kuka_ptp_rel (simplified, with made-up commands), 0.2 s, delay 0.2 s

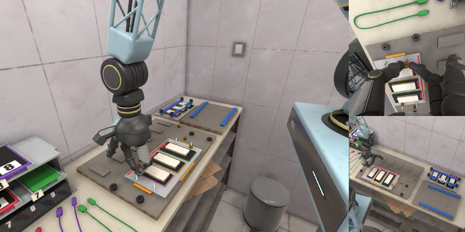R joints -17 34 -11 126 17 21 16, 568 69 76, 0 0 -100, 91 -41 0, 9, tips 0 -18 176, 30 110 169, 0 14 178, -30 109 169. Torso joints 481. Camera 309 418 447, 33 -84 -43, -93 -37 1

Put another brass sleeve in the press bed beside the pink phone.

PTP_REL {A1 0.32, A2 0.52, A3 0.31, A4 -0.05, A5 0.15, A6 -0.50, A7 -0.20}
GRIP(0.0)
